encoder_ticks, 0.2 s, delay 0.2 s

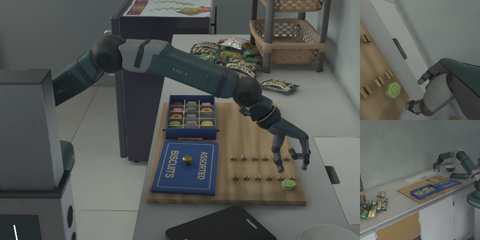R joints 102 45 63 30 -24, -93 -728 93, -27 -7 -96, 13 -99 4, 29, tips 15 17 124, 15 77 125, 6 44 74. Torso joints 535. Base. Camera -1228 -470 783, 90 3 -44, 2 -100 -1
3207,2561,2763,2390,1771,29,15,17,124,15,77,125,6,44,74,535,0,0,2048

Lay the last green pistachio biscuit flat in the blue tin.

3212,2570,2752,2417,1970,31,15,15,124,15,78,125,6,43,74,535,0,0,2048
